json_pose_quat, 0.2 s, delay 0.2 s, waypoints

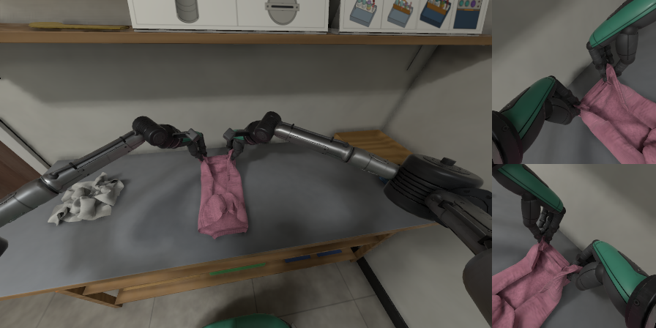R 622 -38 893, 6 22 -97, 92 37 14, 0, tips 15 36 123, 21 49 125, 3 45 124, -12 46 122, -28 49 109. L 631 67 892, 5 -21 -98, -91 39 -13, 0, tips 14 -39 124, 22 -50 125, 4 -46 125, -13 -47 122, -28 -49 110. Base. Head -9 34. Camera 151 -13 1283, 73 -12 -68, -15 -99 2
{"right": {"position": [0.622, -0.038, 0.893], "rotation": [0.034, -0.552, -0.826, -0.109], "gripper": 0.000, "thumb": [0.015, 0.036, 0.123], "index": [0.021, 0.049, 0.125], "middle": [0.003, 0.045, 0.124], "ring": [-0.012, 0.046, 0.122], "little": [-0.028, 0.049, 0.109]}, "left": {"position": [0.631, 0.067, 0.892], "rotation": [0.036, 0.543, -0.833, 0.104], "gripper": 0.000, "thumb": [0.014, -0.039, 0.124], "index": [0.022, -0.050, 0.125], "middle": [0.004, -0.046, 0.125], "ring": [-0.013, -0.047, 0.122], "little": [-0.028, -0.049, 0.110]}, "base": [0.000, 0.000, 0.000], "head": [-0.151, 0.600]}

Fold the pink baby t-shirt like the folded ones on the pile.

{"right": {"position": [0.596, -0.040, 0.905], "rotation": [0.041, -0.553, -0.827, -0.092], "thumb": [0.020, 0.070, 0.107], "index": [0.018, 0.028, 0.114], "middle": [0.005, 0.038, 0.120]}, "left": {"position": [0.603, 0.064, 0.904], "rotation": [0.045, 0.544, -0.833, 0.089], "thumb": [0.019, -0.073, 0.106], "index": [0.018, -0.028, 0.115], "middle": [0.005, -0.038, 0.119], "ring": [-0.013, -0.048, 0.122]}, "head": [-0.154, 0.600]}
